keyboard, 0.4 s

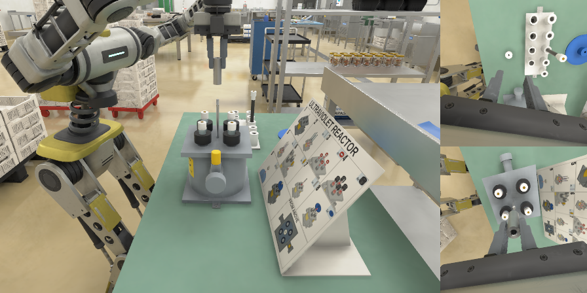R -6 145 760, 0 100 0, 100 0 -2, 20. L -16 191 1159, 0 100 0, 96 0 -29, 38. Base. Camera 523, 0 45 89, 100 -1 0

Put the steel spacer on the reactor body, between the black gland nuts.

R> d1 f44 x19
